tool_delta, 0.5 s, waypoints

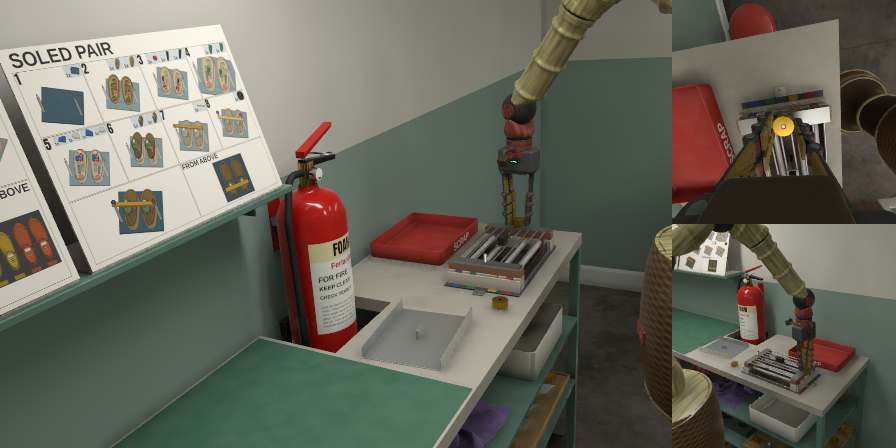R 418 558 1585, -1 100 1, 78 1 -63, 31. Base. Camera 645, -3 32 95, 100 9 0

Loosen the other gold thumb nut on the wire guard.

R499500500499500361492 B500500500
